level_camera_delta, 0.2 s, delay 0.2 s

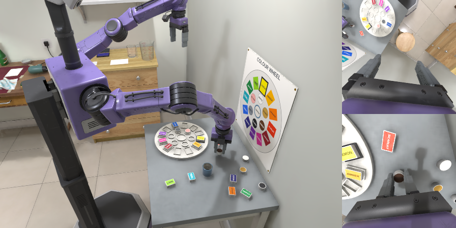R 220 820 817, 0 100 0, 97 0 -25, 29. L 29 397 1187, 0 100 0, -55 0 84, 94. Base. Camera 864, -2 59 81, 100 3 0

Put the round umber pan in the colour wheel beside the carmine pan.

R414474532500500500497 L499500500 B500500500
